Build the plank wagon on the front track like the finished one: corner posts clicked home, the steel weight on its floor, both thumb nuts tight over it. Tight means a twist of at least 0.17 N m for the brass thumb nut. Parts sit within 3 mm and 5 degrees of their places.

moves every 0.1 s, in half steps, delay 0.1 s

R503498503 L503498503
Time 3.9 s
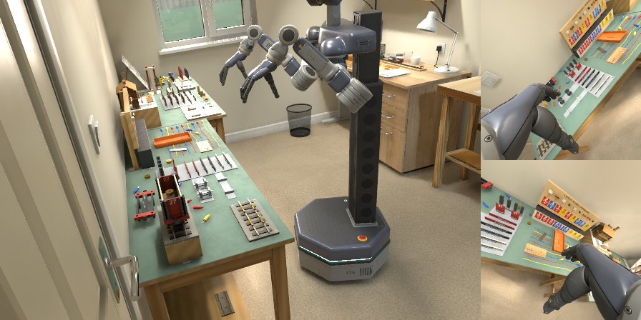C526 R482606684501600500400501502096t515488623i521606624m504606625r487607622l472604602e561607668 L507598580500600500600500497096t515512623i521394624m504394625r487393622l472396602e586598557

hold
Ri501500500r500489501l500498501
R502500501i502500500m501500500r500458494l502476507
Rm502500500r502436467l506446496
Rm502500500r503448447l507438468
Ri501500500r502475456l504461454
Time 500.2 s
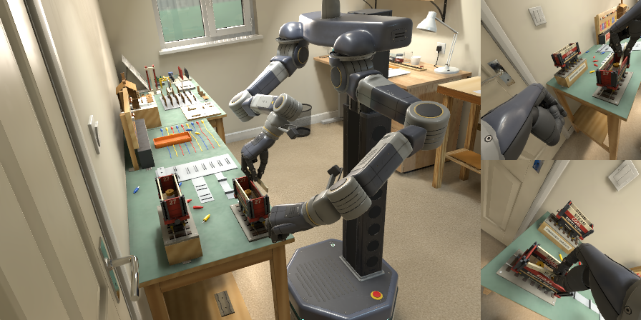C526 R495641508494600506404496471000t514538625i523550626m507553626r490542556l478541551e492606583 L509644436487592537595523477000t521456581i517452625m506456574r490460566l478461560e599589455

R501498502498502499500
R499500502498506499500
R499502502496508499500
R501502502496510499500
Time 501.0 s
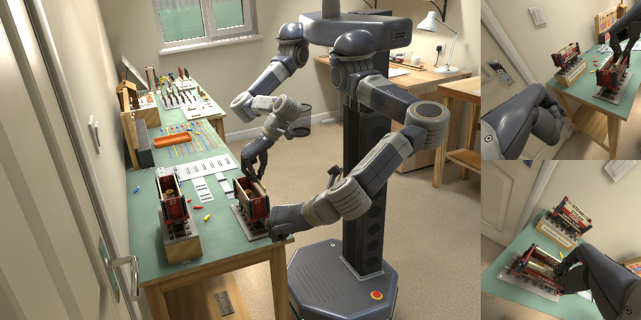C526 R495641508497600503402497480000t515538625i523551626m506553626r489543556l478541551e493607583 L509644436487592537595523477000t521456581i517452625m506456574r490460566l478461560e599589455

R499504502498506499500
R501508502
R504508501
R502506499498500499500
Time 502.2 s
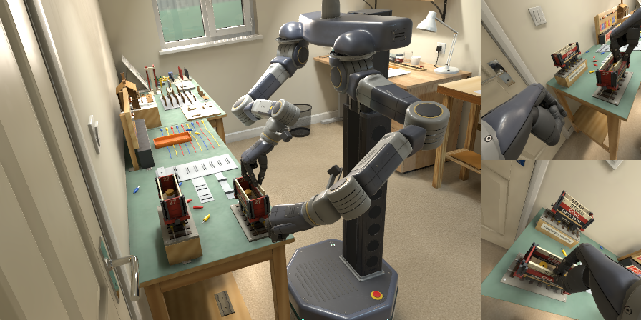C526 R495646508499600495401498485000t515538625i523550626m506553626r489543556l478541551e493611586 L509644437487592537595523477000t521456581i517452625m506456574r490460566l478461560e599589455

R501500502
hold
hold
R501488502
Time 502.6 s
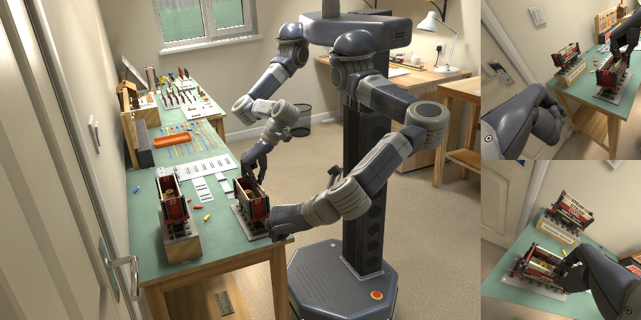C526 R495646508499600495401498485000t515538625i523550626m506553626r489543556l478541551e493611586 L509644436487592537595523477000t521456581i517452625m506456574r490460566l478461560e599589455

R501478502
R501474502
R501476502
R501484502
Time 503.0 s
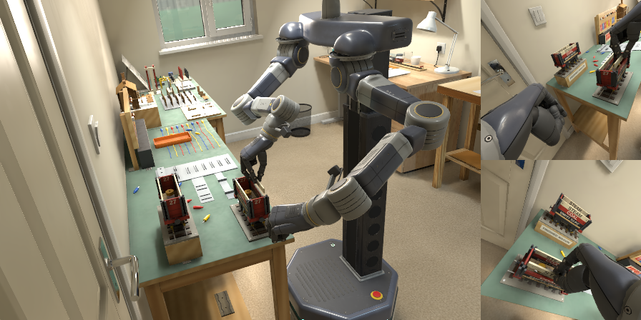C526 R495642508499600495401498485000t515538625i523551626m506553626r489543556l478541551e493610585 L509644436487592537595523477000t521456581i517452625m506456574r490460566l478461560e599589455

hold
hold
hold
R501500502502500501500
R503502503505500504500
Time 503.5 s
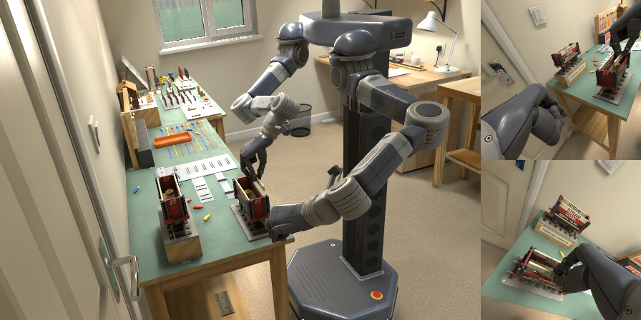C526 R495641508499600495401498485000t515538625i523551626m506553626r489543556l478541551e493609585 L509644436487592537595523477000t521456581i517452625m506456574r490460566l478461560e599589455

R504504501509498505500
R502504501509498505500
R501502502509500505500e502486486
R501502502507500504500
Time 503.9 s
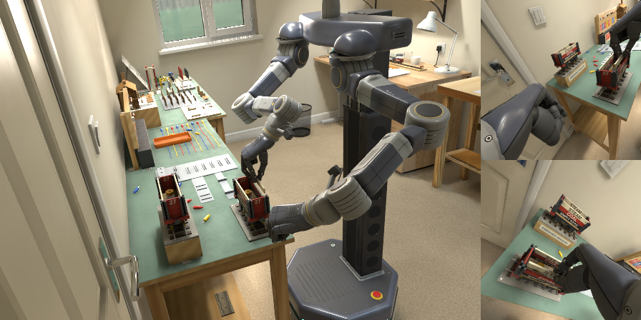C526 R495642508496600502401496484000t515538625i523551626m506553626r489543556l478541551e494608582 L509644436487592537595523477000t521456581i517452625m506456574r490460566l478461560e599589455

R501506502t503517494i500498498
R503510503
R502510501
R502506499
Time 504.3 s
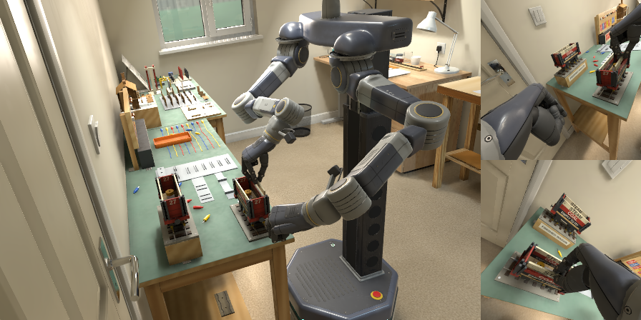C526 R495643508495600504401495484000t515538625i524551626m506553626r489543556l478541551e494607581 L509644436487592537595523477000t521456581i517452625m506456574r490460566l478461560e599589455

R502504499496500499500
R501504502492500498500
R501504504490500497500
R501506504492500498500
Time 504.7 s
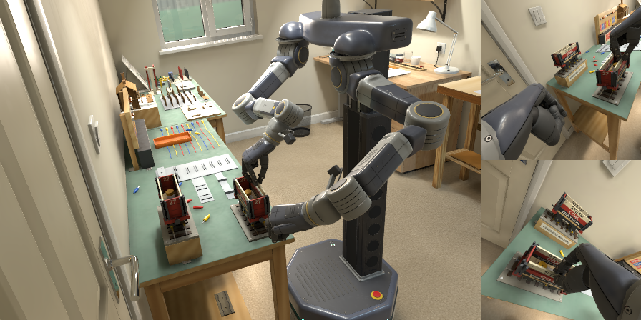C526 R495645507496600501401496484000t515538625i524551626m506553626r489543556l478541551e494608582 L509644436487592537595523477000t521456581i517452625m506456574r490460566l478461560e599589455

R501506504
R501504504498500499500
hold
hold
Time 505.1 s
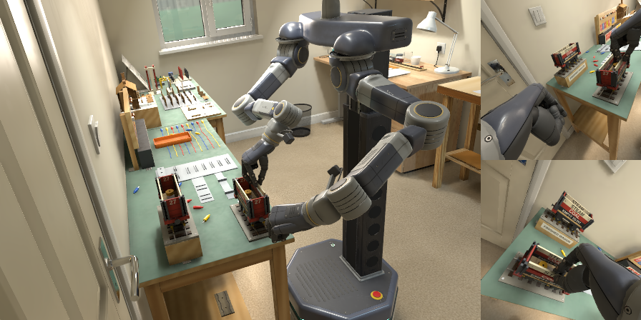C526 R495646508497600498401497484000t515538625i524551626m506553626r489543556l478541551e494610584 L509644436487592537595523477000t521456581i517452625m506456574r490460566l478461560e599589455

hold
R501508502501500502500
R501518502501500504500
hold
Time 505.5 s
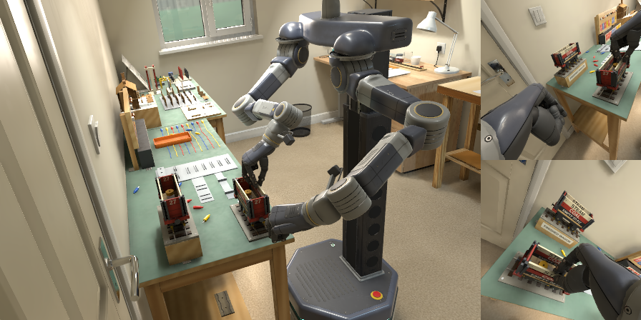C526 R495647508496600498401496484000t515538625i524551626m506553626r489543556l478541551e494610584 L509644436487592537595523477000t521456581i517452625m506456574r490460566l478461560e599589455

R501502504499500502500
hold
hold
R501500502
hold
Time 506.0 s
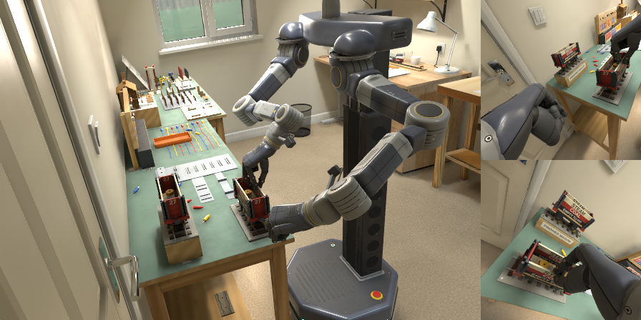C526 R495648508495600498401494484000t515538625i524551626m506553626r489543556l478541551e494611585 L509644436487592537595523477000t521456581i517452625m506456574r490460566l478461560e599589455

Rt502509498i500499500m500497499
Rt500499500i500501500m500499500
R501498502t500498500i500501501m500501500
Rt500497500i500503501m500503500
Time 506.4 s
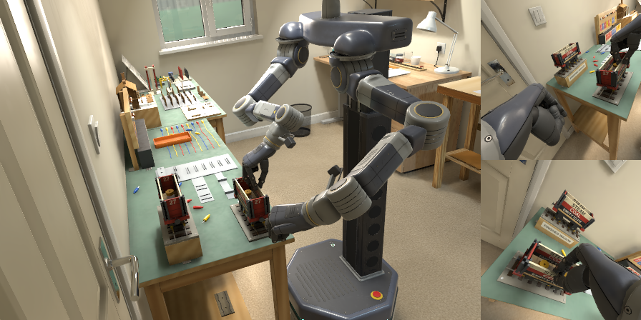C526 R495648508495600498401494484000t515537625i524551626m507554627r489543556l478541551e494611585 L509644436487592537595523477000t521456581i517452625m506456574r490460566l478461560e599589455

Rt500497500i500505501m500504500
Rt500494499i500513501m500508499r500499502l500499501
Rt500487499i499511498m500514499r500500504l500499504
Rt501480499i500521499m500520499r500499504l500499503
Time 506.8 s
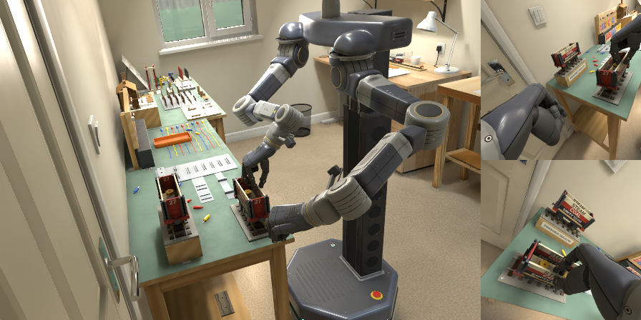C526 R495648508495600498401494484009t514533625i524556627m507558626r490543556l478541551e494611585 L509644436487592537595523477000t521456581i517452625m506456574r490460566l478461560e599589455

Rt501476500i500525499m500524500r501497504l501499505
Rt500474500i500529500m500525500r501498504l501500503
Rt500484500i500519499r500499504l500500503
Rr500501503l500500502
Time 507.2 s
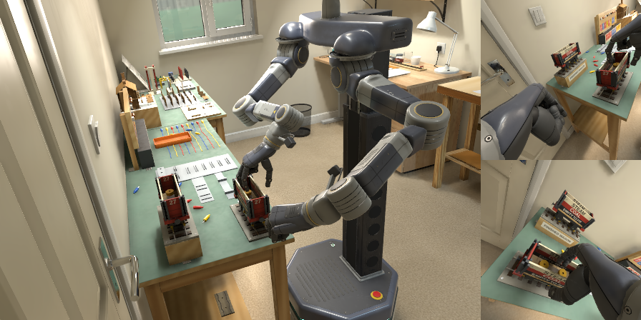C526 R495648508495600498401494484062t515507625i524584626m507585626r490540562l478540557e494611585 L509644436487592537595523477000t521456581i517452625m506456574r490460566l478461560e599589455

Ri500504499m500504499r500500502
Rr500500502
Rl501500501
R501496502
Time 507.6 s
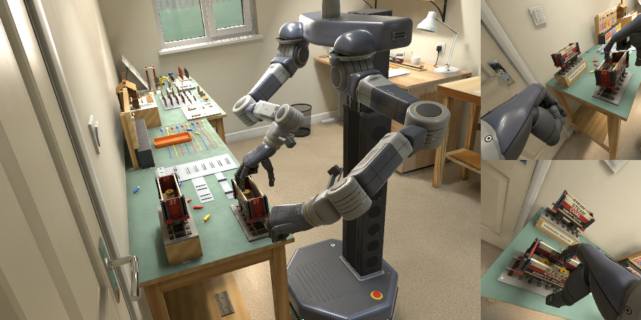C526 R495648508495600498401494484079t515499625i523594625m507594625r490540565l478540558e494611585 L509644436487592537595523477000t521456581i517452625m506456574r490460566l478461560e599589455

R501488502l501499501
R501472502i500502500
R502458507
R502448515500498500500e484478497
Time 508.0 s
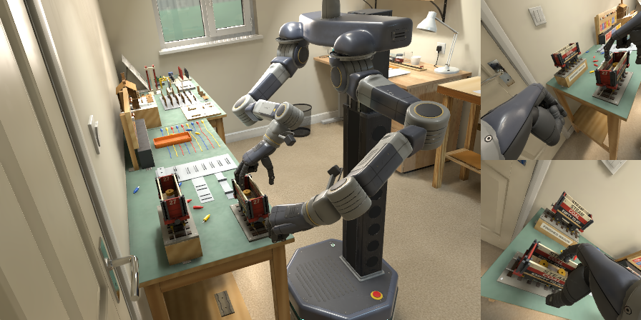C526 R495646508495600498401494484080t515499625i523594625m507595625r490540566l479539560e494610584 L509644436487592537595523477000t521456581i517452625m506456574r490460566l478461560e599589455

R504452535501496498500i500499500
R506466556501496498500
R509476576501494498500
R509480588503492497500e464496556
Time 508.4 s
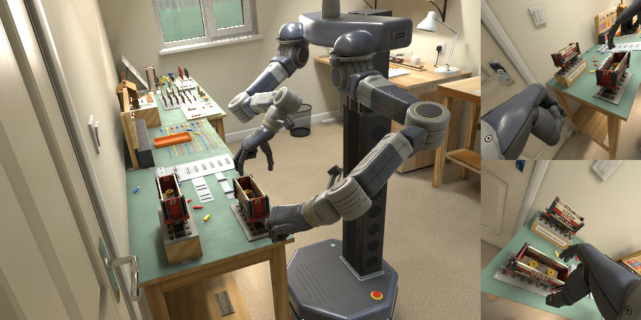C526 R496636515495600498402495482080t515499625i523595625m507595625r490540566l479539560e490608587 L509644436487592537595523477000t521456581i517452625m506456574r490460566l478461560e599589455

R512482593503492497500e444460561
R511484595503492497500e439440563
R511486589504492495500e450448562
R508488578503492497500e467462555
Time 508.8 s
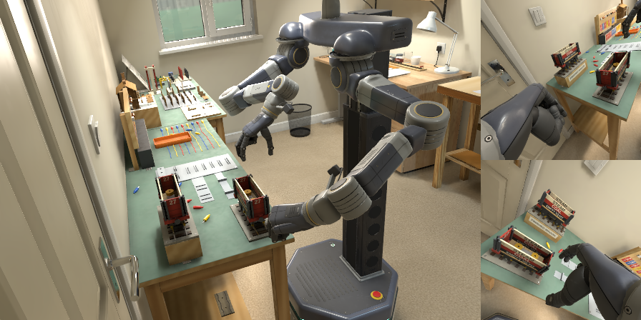C526 R498632534497600499403497476080t515499625i523595625m507595625r490540566l479539560e480603601 L509644436487592537595523477000t521456581i517452625m506456574r490460566l478461560e599589455

R507490561503494497500e479472544
R506492543e486482531
R505494526e493490517
hold
